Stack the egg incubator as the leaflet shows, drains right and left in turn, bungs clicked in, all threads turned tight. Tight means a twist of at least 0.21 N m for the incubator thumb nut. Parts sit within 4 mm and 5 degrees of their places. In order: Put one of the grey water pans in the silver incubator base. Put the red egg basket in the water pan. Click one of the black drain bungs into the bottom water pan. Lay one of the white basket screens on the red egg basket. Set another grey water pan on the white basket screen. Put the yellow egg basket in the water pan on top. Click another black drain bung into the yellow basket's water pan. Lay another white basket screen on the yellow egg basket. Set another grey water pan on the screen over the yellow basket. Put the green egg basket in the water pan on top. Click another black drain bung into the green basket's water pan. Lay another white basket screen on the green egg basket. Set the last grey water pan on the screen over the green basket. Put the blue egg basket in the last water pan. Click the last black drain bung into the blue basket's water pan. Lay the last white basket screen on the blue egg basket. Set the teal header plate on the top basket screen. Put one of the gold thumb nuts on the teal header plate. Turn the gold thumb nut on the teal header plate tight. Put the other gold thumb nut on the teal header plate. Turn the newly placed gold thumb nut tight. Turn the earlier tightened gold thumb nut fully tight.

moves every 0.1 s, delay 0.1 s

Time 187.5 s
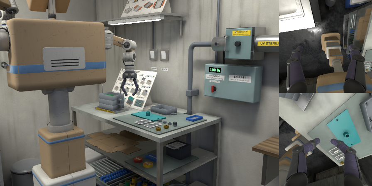C511 R486583664499600492600501491029t500476646i500522646e448489685 L314519636500600501581500558126t500575646i500426647e318442572

R524521452503527499500
R524522451502527499500
R523521452502526499500
R523521451502527498500
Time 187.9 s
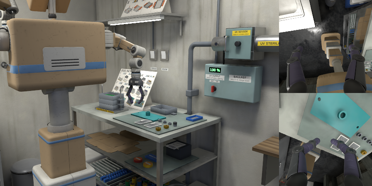C511 R496592645498600496589500454030t500476646i500523646e475500683 L314519636500600501581500558126t500575646i500426647e318442572

R522521454502526498500
R520522457502524499500
R515522465501519499500e529506482
R509521476501513499500e517500489
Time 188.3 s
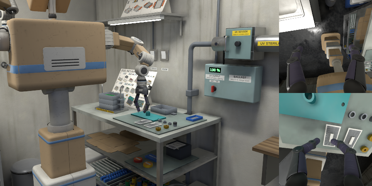C511 R504601630499600500569501428030t500476646i500523646e500505670 L314519635500600501581500558126t500575646i500426647e317442572

R503514487e500500500
Re487501510
R499501497499500500500
hold
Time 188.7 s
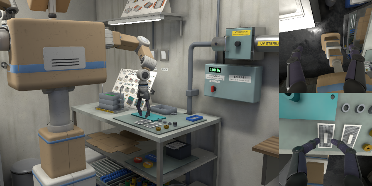C511 R505605627500600501565500424030t500476646i500523646e505504666 L314520636500600501581500558126t500575646i500426647e317442572

hold
hold
hold
R500501496
hold
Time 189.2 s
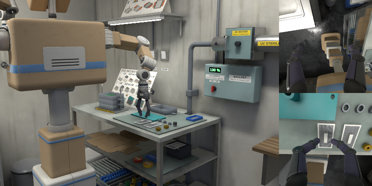C511 R505605627500600500565500424030t500476646i500523646e505504666 L314519636500600501581500558126t500575646i500426647e317442572

hold
R499501497
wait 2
R498508496e488500510
R497515495e495498505
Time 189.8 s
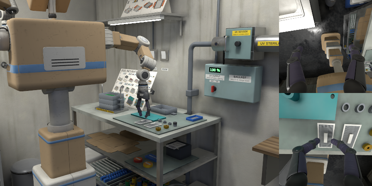C511 R505606627500600500565500424030t500476646i500523646e506504666 L314520636500600501581500558126t500575646i500426647e317442572

R498518496e498497502
R499516497e498496503
Re493497507
R500504498
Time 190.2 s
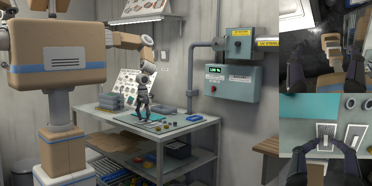C511 R504611626500600501565500424029t500477646i500523646e511502661 L314519635500600501581500558126t500575646i500426647e317442572

hold
hold
Rt500505500i500496500
hold
hold
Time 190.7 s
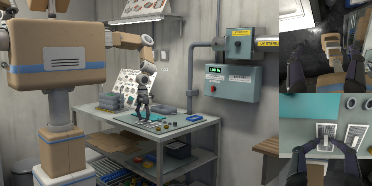C511 R504611627500600500565500424027t500478646i500522646e511502661 L314520635500600501581500558126t500575646i500426647e318442572

Rt500505500i500496500
Rt500504500i500496500
Rt500504500
Rt500504500i500496500
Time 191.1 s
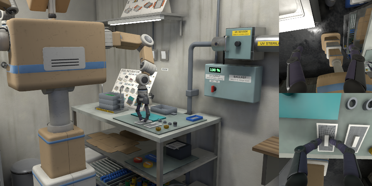C511 R504611627500600501565500424018t500483646i500517646e511502661 L314520636500600501581500558126t500575646i500426647e318442572

Rt500504501
Rt500504501i500501501
Rt500504500
Rt500505500
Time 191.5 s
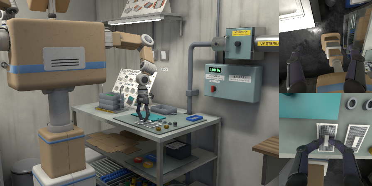C511 R504611627500600501565500424012t500488646i500516646e511502661 L314520635500600501581500558126t500575646i500426647e318442572

Rt500505500
hold
Rt500501499i500496499
Rt500504497i500489496
Rt500508495i500483493
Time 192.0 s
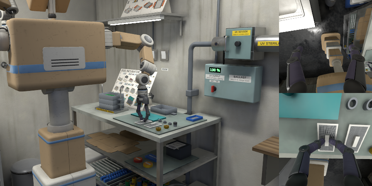C511 R504611627500600500565500424009t500491646i500516646e510502661 L314520636500600501581500558126t500575646i500426647e318442572

R500501497t500510496
R499491498
R498479502499502500500i500486495e468492531
R495469514500507500500e454486542
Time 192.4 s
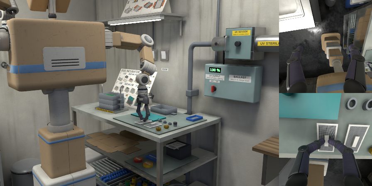C511 R504609627500600500565500424007t500491645i500514646e507502664 L314519636500600501581500558126t500575646i500426647e318442572

R493465527501512500500
R491466536500515500500
R489467541500516501500
R488468543501517500500
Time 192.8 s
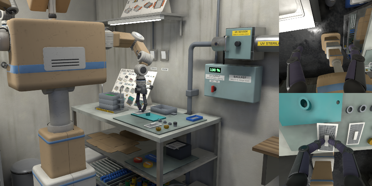C511 R501595639500600499551499414007t500491646i500514646e487493679 L314520636500600501581500558126t500575646i500426647e318442572

R489468543501518500500
R488467544501518500500
R489467543501518500500
R489468542500517500500
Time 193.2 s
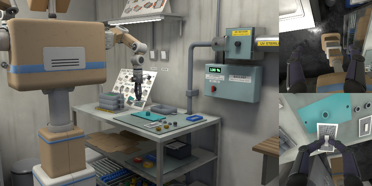C511 R496582658500600500528500404007t500491646i500514646e464481683 L314519636500600501581500558126t500575646i500426647e318442572

R489468543500518500500
R487469543500518500500
R484472542501518500500
R476478542501519500500e458482486
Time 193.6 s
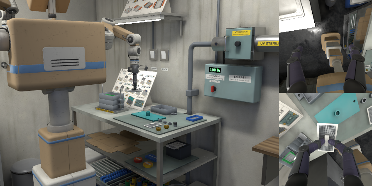C511 R491569677500600500503500400007t500491646i500514646e447470680 L314519636500600501581500558126t500575646i500426647e318442572

R469485540501520500500e461487486
R461493536500519501500e462498489
R458500531500518501500e462509492
R456503530501518500500e467510492
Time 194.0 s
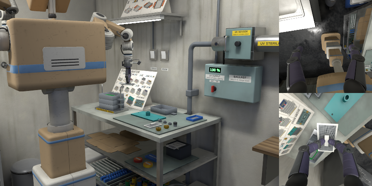C511 R476564694500600500477500403007t500491646i500514646e433467675 L314519636500600501581500558126t500575646i500426647e317442572

R456503532501518500500
R457502534501518500500
R459501534500518500500
R460502535500518501500
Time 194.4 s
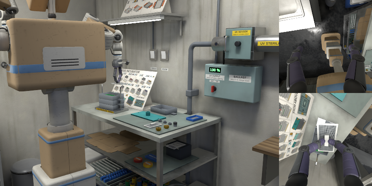C511 R458565709501600500453500412007t500491646i500514646e425468672 L314519636500600501581500558126t500575646i500426647e318442572

R463506533501517501500
R472521524501513500500
R484537512501508500500
R494541503
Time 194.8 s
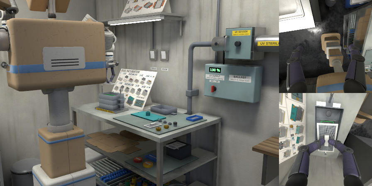C511 R444571722501600499436500423007t500491646i500514646e425474675 L314519636500600501581500558126t500575646i500426647e318442572

R499534498
R501519496
R501507495
hold
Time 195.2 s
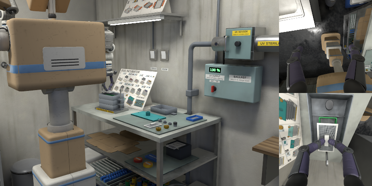C511 R443582723500600500434500425007t500491646i500514646e425480677 L314519636500600501581500558126t500575646i500426647e317442571

hold
hold
hold
R502499497
hold
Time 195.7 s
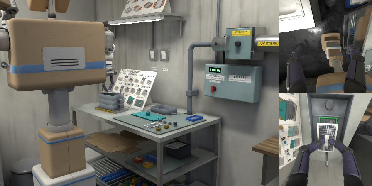C511 R443582723500600500434500425007t500491646i500514646e426480677 L314519636500600501581500558126t500575646i500426647e318442572

hold
hold
R504501490501500499500
R507502485502500498500
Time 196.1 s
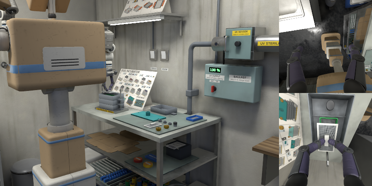C511 R444582723501600500434501425007t500491646i500514646e425480677 L314519636500600501581500558126t500575646i500426647e317442572

R505504487502500498500
R502506492
R500508496
R500509497
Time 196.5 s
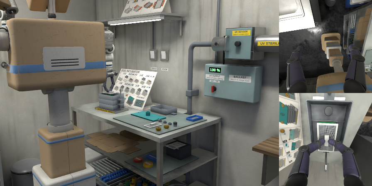C511 R445584720503600503434504425007t500491646i500514646e422481676 L314519635500600501581500558126t500575646i500426647e318442572

R500506497
hold
hold
hold
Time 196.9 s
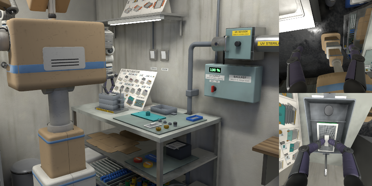C511 R445586720503600503434504425007t500491646i500514646e423482676 L314519636500600501581500558126t500575646i500426647e317442572

hold
R500501497500499500500
R500503497
R500505497
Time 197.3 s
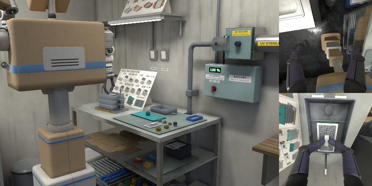C511 R445587720503600503435504424007t500491646i500514646e423483676 L314519636500600501581500558126t500575646i500426647e318442572

R501505497
R501503496
hold
R500500496
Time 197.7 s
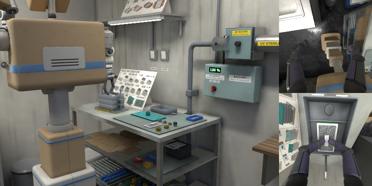C511 R445588720503600503435504424007t500491646i500514646e423484676 L314519636500600501581500558126t500575646i500426647e318442572

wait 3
Rt500505498i500493498
Rt500501500i500499500
Rt500498500i500502500
Rt500496500i500504500
Rt500488500i500509500
Rt500487500i500511501
